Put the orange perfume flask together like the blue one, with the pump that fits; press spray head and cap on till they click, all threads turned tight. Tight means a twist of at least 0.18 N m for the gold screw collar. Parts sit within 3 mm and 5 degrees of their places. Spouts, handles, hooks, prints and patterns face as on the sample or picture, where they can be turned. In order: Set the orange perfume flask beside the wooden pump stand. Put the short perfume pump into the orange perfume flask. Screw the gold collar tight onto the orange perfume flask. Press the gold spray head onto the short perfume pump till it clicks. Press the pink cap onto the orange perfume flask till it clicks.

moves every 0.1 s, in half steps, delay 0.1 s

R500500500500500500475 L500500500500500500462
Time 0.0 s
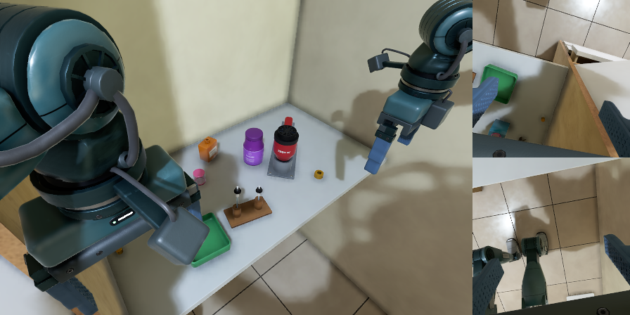C542 R565582339500600500577500564110e636513318 L473572282501600500423500436110e451529211

R509500506506508501500 L515506506502500493500
R526500515512522503500 L538516514507502482500
R549498528524540509500 L571534524510500467500
R566496538532554513500 L597548532512498453500
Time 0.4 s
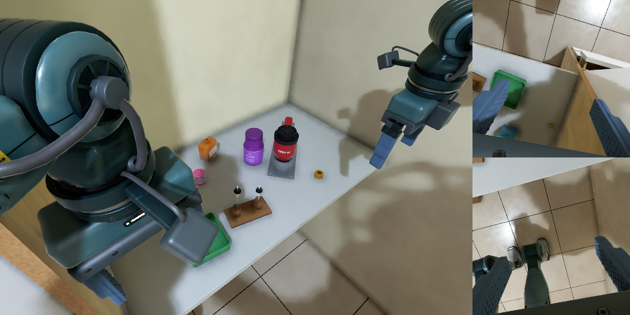C542 R569582341499600506583498555087e639514317 L478574284509600503423509437084e450531212

R576496541532554516500 L614560534512494443500e484564509
R575496539525544514500 L620564532513490440500e486570508
R564498532517528510500 L620566530511484439500
R549498525 L617566529509478438500
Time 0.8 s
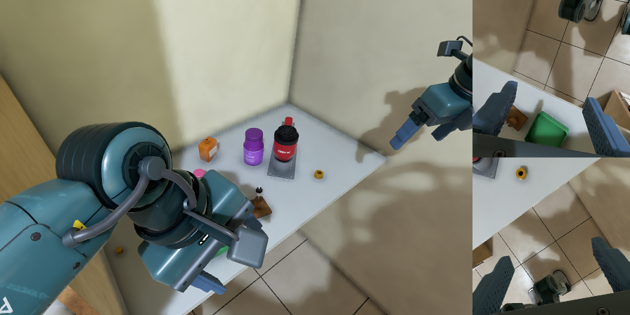C542 R583581348494596526597499525085e657522310 L498585290542590511434539436072e448543215

R531500514 L615566526506474438500
R515500506 L615566526502470436500
L614564524497464437500e511602504
L612566526493460438500e519602506
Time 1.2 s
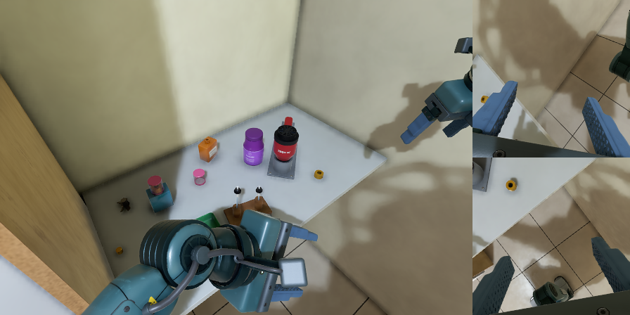C542 R590581352494595530598500520085e663530308 L526600296576559527476564427072e447563216

L609566525489456438500e530608507
L606568525483450438500e540608510
L604568524479446438500e549594518
L601570524474442439500e558580534
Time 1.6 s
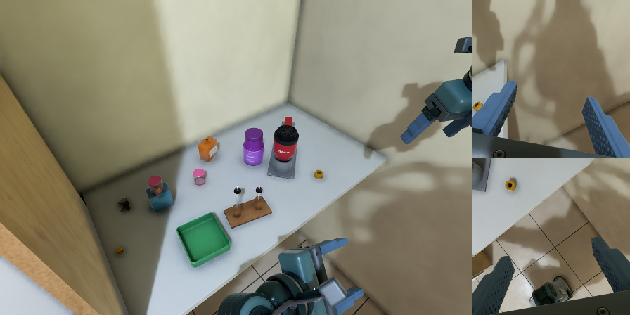C542 R590581352494595530598500520085e663530308 L548613302583527550529555422072e453585218

L597572522468438444500e572570549
L592572519462438446500e587574549
L572570513461444459500e588572534
L555554506468458471500
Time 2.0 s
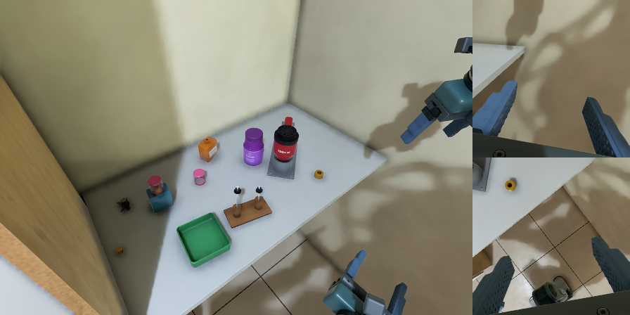C542 R590581352494595530598499520085e663530308 L567628306562513577575515436072e468601226

L531534502481474484500
L513514500
L503504500
hold
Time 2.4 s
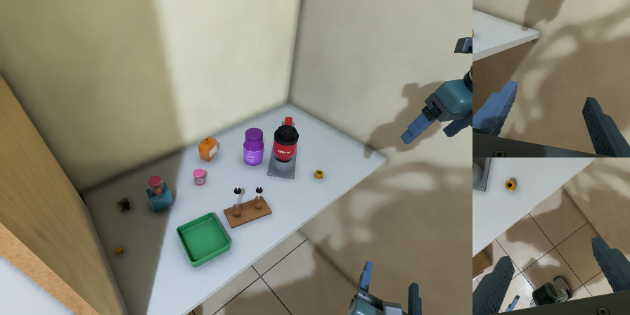C542 R590581352494595530598499520085e663530308 L573634307551517584586500448072e479610228

hold
B500499503
B501497512
B503494524
B505491537
